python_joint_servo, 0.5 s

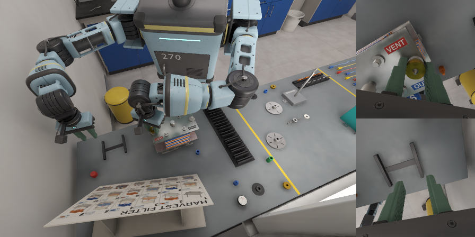R joints 108 50 -85 91 88 -92 15, 537 -312 158, 0 0 -100, 43 -90 0, 33. L joints 107 2 -85 81 86 -95 68, 466 -63 158, -1 1 -100, -21 -98 -1, 26. Torso joints 450. Base. Camera 783 121 726, -56 -13 -82, -18 98 -4
right.servo_j([1.886, 0.878, -1.486, 1.590, 1.535, -1.610, 0.267])
right.gripper.move(0.033)
left.servo_j([1.876, 0.027, -1.485, 1.422, 1.495, -1.656, 1.180])
left.gripper.move(0.026)
torso.move(0.450)
base.move(0.000, 0.000, 0.000)

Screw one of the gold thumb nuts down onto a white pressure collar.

left.servo_j([1.873, 0.027, -1.481, 1.420, 1.495, -1.660, 0.775])
left.gripper.move(0.000)
